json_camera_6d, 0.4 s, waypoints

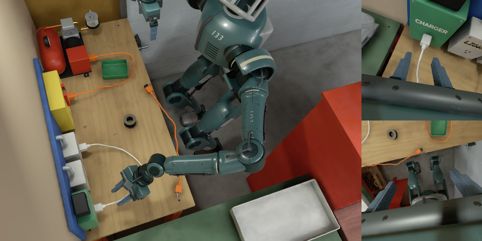R -114 -332 1173, -10 43 90, -35 -86 38, 110. L -220 267 1209, -68 58 44, -47 -81 35, 41. Base. Camera 2099, 10 -43 -90
{"right": {"position": [-0.114, -0.332, 1.173], "rotation": [-0.933, 0.275, -0.234, -0.347, -0.859, 0.377], "gripper": 0.110}, "left": {"position": [-0.220, 0.267, 1.209], "rotation": [-0.560, -0.030, -0.828, -0.468, -0.813, 0.346], "gripper": 0.041}, "base": [0.000, 0.000, 0.000]}

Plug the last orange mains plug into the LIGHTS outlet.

{"right": {"position": [-0.114, -0.332, 1.173], "rotation": [-0.933, 0.274, -0.235, -0.347, -0.859, 0.377], "gripper": 0.110}, "left": {"position": [-0.091, 0.210, 1.245], "rotation": [-0.358, 0.199, -0.912, -0.804, -0.563, 0.192], "gripper": 0.041}, "base": [0.000, 0.000, 0.000]}
